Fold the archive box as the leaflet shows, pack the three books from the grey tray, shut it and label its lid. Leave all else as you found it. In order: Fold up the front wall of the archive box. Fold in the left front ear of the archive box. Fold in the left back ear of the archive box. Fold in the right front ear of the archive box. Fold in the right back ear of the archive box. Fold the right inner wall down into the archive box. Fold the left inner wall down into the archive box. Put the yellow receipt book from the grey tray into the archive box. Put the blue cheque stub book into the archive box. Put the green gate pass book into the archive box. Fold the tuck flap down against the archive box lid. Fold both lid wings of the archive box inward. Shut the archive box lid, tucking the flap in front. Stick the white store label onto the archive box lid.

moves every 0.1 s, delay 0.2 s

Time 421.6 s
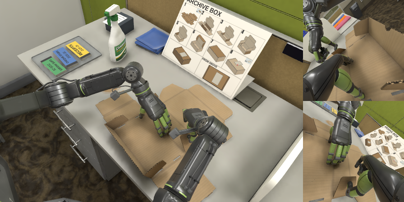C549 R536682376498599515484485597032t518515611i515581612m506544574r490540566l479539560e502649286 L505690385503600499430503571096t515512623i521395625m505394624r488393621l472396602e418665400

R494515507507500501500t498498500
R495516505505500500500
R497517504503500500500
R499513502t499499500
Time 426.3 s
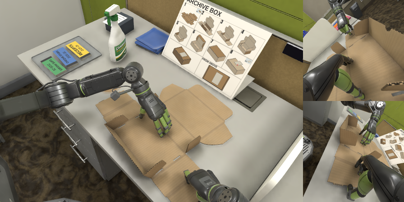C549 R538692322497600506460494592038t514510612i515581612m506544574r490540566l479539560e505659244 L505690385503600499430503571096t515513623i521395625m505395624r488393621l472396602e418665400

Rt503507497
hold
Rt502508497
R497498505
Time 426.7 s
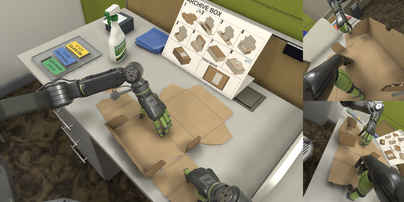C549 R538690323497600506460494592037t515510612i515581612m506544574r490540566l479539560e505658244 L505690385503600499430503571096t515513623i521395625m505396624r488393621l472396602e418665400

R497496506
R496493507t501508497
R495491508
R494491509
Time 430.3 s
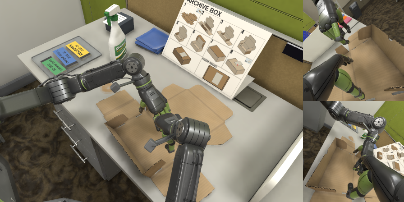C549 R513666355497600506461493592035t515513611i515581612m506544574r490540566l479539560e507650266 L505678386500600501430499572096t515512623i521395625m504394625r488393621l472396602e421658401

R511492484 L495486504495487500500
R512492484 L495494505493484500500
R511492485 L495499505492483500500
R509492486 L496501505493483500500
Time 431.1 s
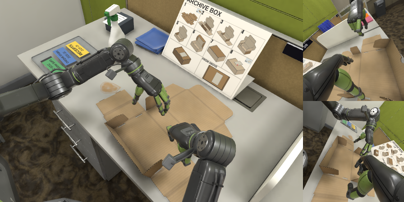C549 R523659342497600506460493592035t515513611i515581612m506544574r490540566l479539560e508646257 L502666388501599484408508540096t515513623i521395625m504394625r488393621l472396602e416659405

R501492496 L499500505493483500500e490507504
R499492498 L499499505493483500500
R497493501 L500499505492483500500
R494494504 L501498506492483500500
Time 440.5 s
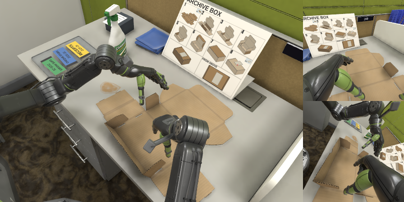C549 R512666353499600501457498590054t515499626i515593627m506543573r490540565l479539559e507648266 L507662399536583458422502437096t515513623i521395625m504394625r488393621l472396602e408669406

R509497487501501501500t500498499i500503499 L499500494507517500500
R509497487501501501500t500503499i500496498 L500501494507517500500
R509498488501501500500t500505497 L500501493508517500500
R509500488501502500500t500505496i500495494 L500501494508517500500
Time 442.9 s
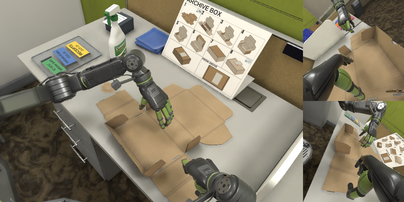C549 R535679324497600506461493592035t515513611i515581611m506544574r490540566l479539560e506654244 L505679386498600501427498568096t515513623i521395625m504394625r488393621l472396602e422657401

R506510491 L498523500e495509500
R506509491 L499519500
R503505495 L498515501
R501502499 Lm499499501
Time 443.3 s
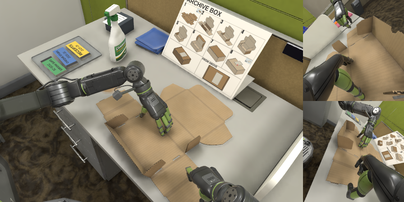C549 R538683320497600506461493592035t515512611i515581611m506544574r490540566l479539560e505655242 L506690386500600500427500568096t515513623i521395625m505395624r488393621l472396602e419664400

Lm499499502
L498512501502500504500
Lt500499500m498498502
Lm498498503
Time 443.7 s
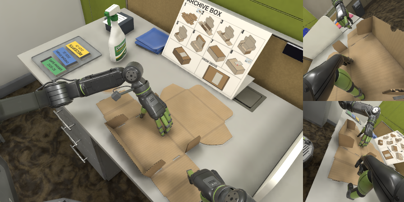C549 R539684319497600506461494592035t515512611i515581611m506544574r490540566l479539560e505655241 L506690386503600499427503568096t515513623i521395625m505395624r488393621l472396602e418665400

hold
R501500502
L499513500
hold
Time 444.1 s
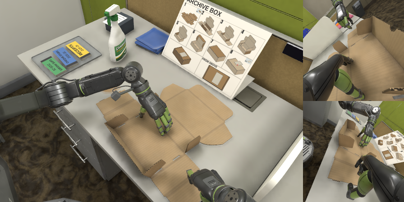C549 R539684319498600506461494592035t515512611i515581611m506544574r490540566l479539560e505655241 L505690386503600499427503568096t515513623i521395625m505394625r488393621l472396602e418665401

Lt501499501
Lm497497501
Lt500498501
Lt500498500
R500505501 Lm497496501
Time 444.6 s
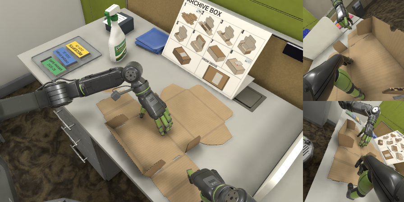C549 R539684319498600506461494592035t515512611i515581611m506544574r490540566l479539560e505655242 L506690386504600499427504568096t515513623i521395625m505395626r488393621l472396602e418665401

R500515501
R500521502
R500521502
R499515504 Lt501499500
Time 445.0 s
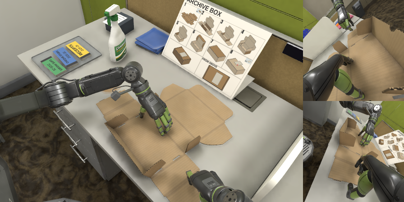C549 R539688319498600506461494592035t515512611i515581611m506544574r490540566l479539560e505657242 L505690386504600499427503568096t515511623i521395625m504394625r488393621l472396602e418665401

R497507505 Lt501498500
R496502506500501500500 Lm497495500
R496502507 Lt500497501
R497502506 Lt500497501
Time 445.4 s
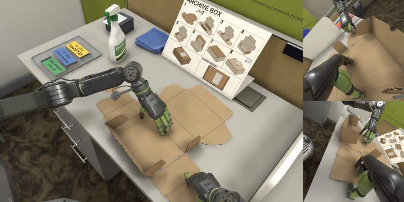C549 R538693321498600506461494592035t515512610i515581611m506544574r490540566l479539560e504659242 L505690386504600499427503569096t516510623i521395625m504394626r488393621l472396602e418665401

Lm497495501
R498502503
R498502503501499501500
Rt502502500
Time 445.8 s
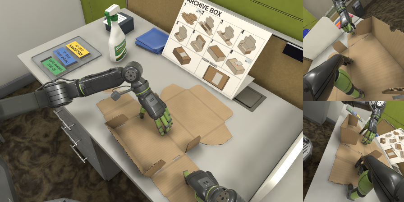C549 R537693322498600506462494592037t514511611i515581611m506544574r490540566l479539560e504660242 L505690386503600499427503568096t516509623i521395625m504394625r488393621l472396602e418665401

Rt502503500 Lm497494500
hold
R499502503501500501500
R498499504503500502500t502504500
R498497504506500503500 Lm497494500
R498495504508500504500 Lt500499500
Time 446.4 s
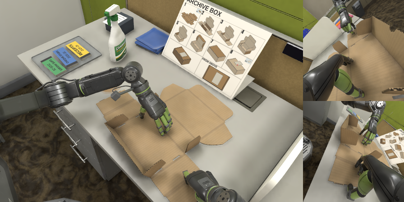C549 R537693322498600507461493592037t514511611i515581611m506544574r490540566l479539560e504660242 L505690386503600499427503568096t516508623i521395625m504394625r488393621l472396602e418665401

R497494504509500504500t502506499 Lm497493500
R497492504508500504500
R498490505507500503500t502507498
R497490506506500503500t502508497
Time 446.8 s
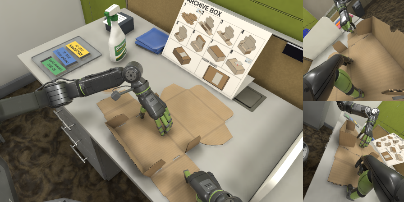C549 R537691322493598517462482591038t515509612i515581611m506544574r490540566l479539560e503661241 L506690386503600499427503569096t515509623i521395625m504395625r488393621l472396602e418665401

R496491506505500502500t501509497 Lt502498501
Rt500509497
R497498506501500501500t500509497 Lm499493500
hold
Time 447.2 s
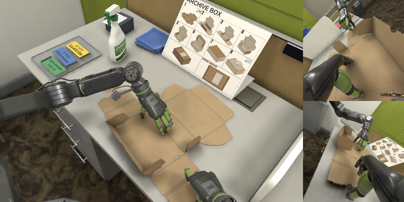C549 R537687323490596524463474589038t517510612i515581611m506544574r490540566l479539560e503662239 L506690386503600499427503568096t514509623i521395625m503394625r488393621l472396602e418665401

Rt499509497 Lt502499500
Lt502500500m500493500
Rt499510497
Rt499510497 Lt502500500
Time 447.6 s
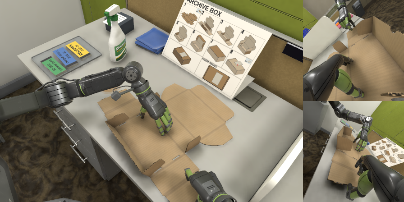C549 R537687322490596524463474589037t517511611i515581611m506544574r490540566l479539560e503662239 L506690386503600499427503568096t515508623i521395625m503394625r488393621l472396602e418665401

Lm500493500
Rt498510497
Lt502500500m500493500
Rt498510497
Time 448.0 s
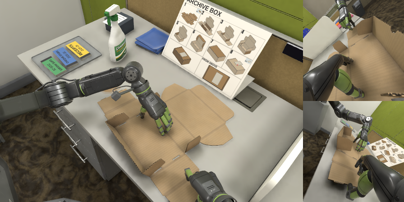C549 R537687322490596524463474589036t516511610i515581611m506544574r490540566l479539560e503662239 L506690386503600499427503568096t515508623i521395625m503393625r488393621l472396602e418665401

Rt498511498 Lt502499500m501493500
hold
Lt502500500
Rt498511498
hold
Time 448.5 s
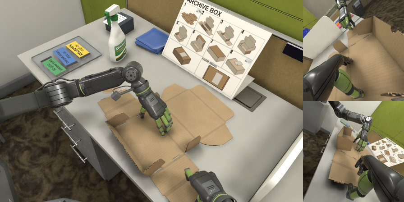C549 R536687322490596524463474589036t516511610i515581611m506544574r490540566l479539560e503662239 L506690387503600500427503568096t516508623i521395625m504393625r488393621l472396602e418665401

R497499507
R497496508 Lm501494500
R496494509t498511498
R496492510t498511499
R495492511t498511499 Lm501494501
R494492512499500500500
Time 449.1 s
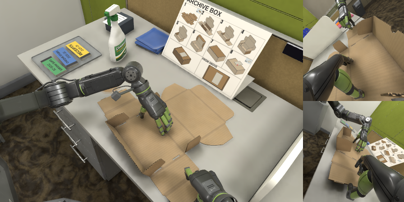C549 R536685323490596524463474589036t515511610i515581611m506544574r490540566l479539560e503661239 L506690387503600500427503568096t516509623i521395625m504393625r488393621l472396602e418665401

R493493513497500499500t498511499
R492493514496499498500 Lt500499500
R493495514496499498500
Re502496504
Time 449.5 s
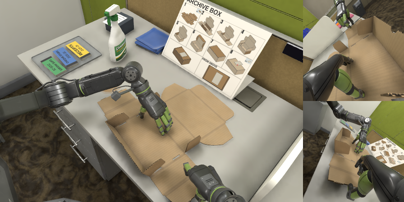C549 R535681325491597521463477590036t515511611i515581611m506544574r490540566l479539560e504659241 L506690387503600499426503568096t517509623i521395625m504393626r488393621l472396602e418665401

R497503507500500501500
Lm502495500
Rt499510500 Lt499500501
R498504507500499500500 Lt499500500
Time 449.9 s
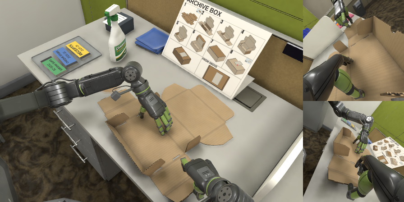C549 R533679327493598517462482591035t515512610i515581611m506544574r490540566l479539560e505657242 L506690387503600499426503568096t517508623i521395625m504393626r488393621l472396602e418665401

R495502511497499499500t500510500
R492500515494500498500 Lt499499500m502495500
R491500516493500498500t500510500
R496503509495499498500
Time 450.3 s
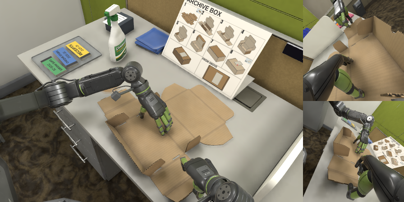C549 R533678327494599514462485591036t515512610i515581611m506544574r490540566l479539560e505656243 L506690387503600499426503567096t516508623i521395625m504393626r488393621l472396602e418665401

R509509491498499500500t500509501
R519517476 Lt499500500m502496500
R519527475
R513531483t500498501 Lt498500500m501497500
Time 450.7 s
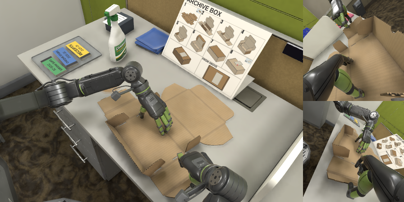C549 R533678328498600506462494592032t515516610i515581611m506544574r490540566l479539560e506654246 L506690387503600499426503567096t516508623i521395625m504392625r488393621l472396602e418665401

R504527495t500493500
R496517505t501492500 Lt497499500
R491506513t500495499
R489496516 Lm501497501
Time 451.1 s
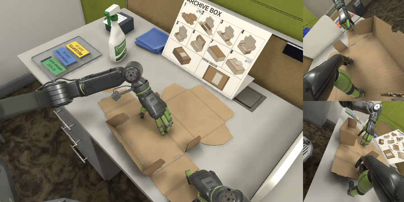C549 R538690321497600507461492592030t515518612i515581611m506544574r490540566l479539560e504658242 L506690387503600500426502567096t517508623i521395625m504393625r488393621l472396602e418665401

R489484515t500499500
R490475515e505488506 Lt497499500
R488468517
R485464521 Lt497499500m501497501
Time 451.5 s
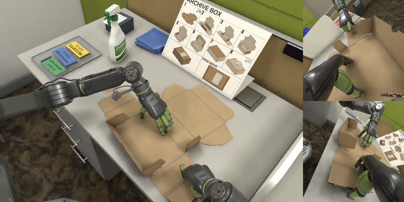C549 R534689327497600507462493592035t515512611i515581611m506544574r490540566l479539560e505659244 L506690387503600500426502567096t516508623i521395625m504393625r488393621l472396602e418665401

R481464527 Lt497499500
R478467532
R475475535
R474483535t500501499 Lm501498502
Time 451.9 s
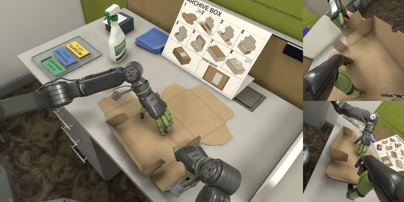C549 R527674336497600507461493592036t515512611i515581611m506544574r490540566l479539560e507653250 L506690387503600499426502567096t516509623i521395625m504393625r488393621l472396602e418665401

R475492534
R477499533t501501500
R479505529t501501500
R487505518
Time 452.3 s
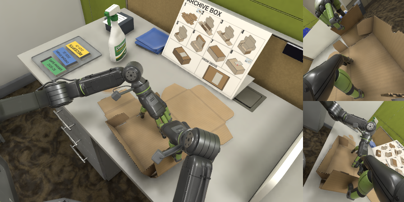C549 R516666351497600506461493592035t515512610i515581611m506544574r490540566l479539560e508650262 L506690387503600499426503568096t514509623i521395625m504393625r488393621l472396602e418665401

R502497497e501496495 Lt499499500
R516488478
R522485470 Lt500499500
R523486469500500500500t500500501
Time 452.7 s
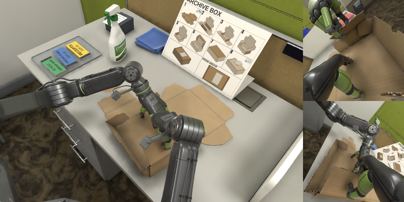C549 R511666358497600506461493592035t515513610i515581611m506543574r490540566l479539560e507649267 L506690387503600499426503568096t514508623i521395625m504393625r488393621l472396602e418665401

R523487470
R522488471
R521489472 Lm500499500
R517490476 Lt501499500
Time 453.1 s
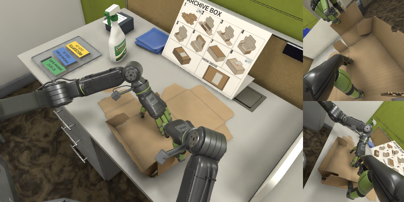C549 R521660344497600507461493592035t515513611i515581611m506544574r490540566l479539560e508646259 L506690387503600499426503568096t514508623i521395625m504393625r488393621l472396602e418665401

R510494487
hold
Lm500499502
Lt502499501
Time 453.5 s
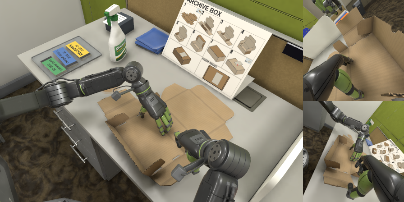C549 R528657335497600507461493592035t515513611i515581611m506544574r490540566l479539560e509644254 L506690387503600500427502568096t514509622i521395625m504393624r488393621l472396602e418665401

R499499501 L498506498
R497497503 L498486499
R495495505 L498465499t500502500m501500501
R493494505 L499450499t499503500m500501500
